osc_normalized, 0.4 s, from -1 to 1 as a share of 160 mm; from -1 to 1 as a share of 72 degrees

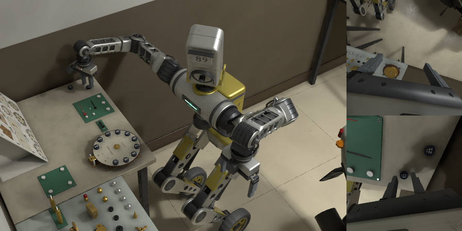R 297 -545 28, 0 0 -100, 32 -95 0, 35. L 325 466 334, 0 0 -100, 0 100 0, 110. Base. Camera 1021 1009 1469, -45 -55 -70, -78 62 1

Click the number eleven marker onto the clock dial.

[0.001, -0.001, -0.069, 0.000, 0.000, 0.000, 1.00, 0.000, 0.000, 0.000, 0.000, 0.000, 0.000, -1.00, 0.000, 0.000, 0.000]
